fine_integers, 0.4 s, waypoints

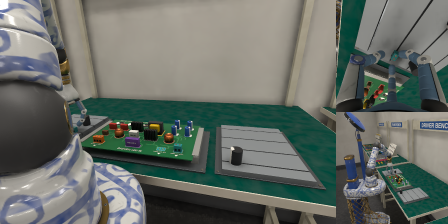R 271 393 55, 0 0 -100, 93 37 0, 37, tips 0 -27 146, 23 13 147, -23 13 147. Base. Camera 10 -267 299, 75 58 -33, 60 -80 -4
27054,39341,5515,17664,25971,17,3687,0,-2661,14645,2300,1287,14671,-2275,1330,14671,0,0,0

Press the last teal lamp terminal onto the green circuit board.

27097,39431,4693,17668,25978,32,3692,0,-2668,14643,2248,1245,14589,-2285,1315,14689,-12,-5,0
